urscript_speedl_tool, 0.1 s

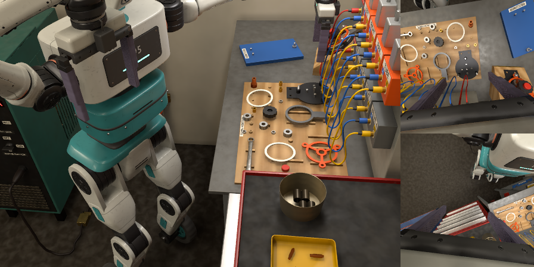R -222 504 698, 0 100 0, 63 0 77, 128. L 348 752 1252, -2 100 -2, 11 2 99, 128. Base. Camera 954, -5 66 75, 100 7 0

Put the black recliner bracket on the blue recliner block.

speedl(in_tool([0.000, 0.000, 0.000, 0.00, 0.00, 0.00]), a=5) # right
rq_move(0) # right
speedl(in_tool([-0.017, -0.019, -0.005, -0.09, -0.02, 0.08]), a=5) # left
rq_move(0) # left
set_base([0.000, 0.000, 0.00])
